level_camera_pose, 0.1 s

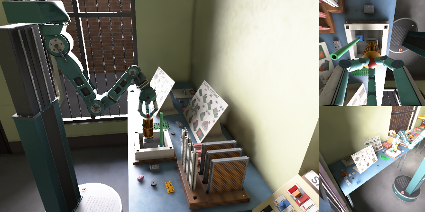R -66 566 1037, 0 100 0, -92 0 38, 15, tips 0 -15 151, 14 8 151, -14 8 150. Base. Camera 1565, 0 44 90, 100 1 0
R484642509500600500408500538015t500500500i500500500m500500500 B500500500

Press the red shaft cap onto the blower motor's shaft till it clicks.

R484642509500600500408500538043t501537470i456474452m543476453
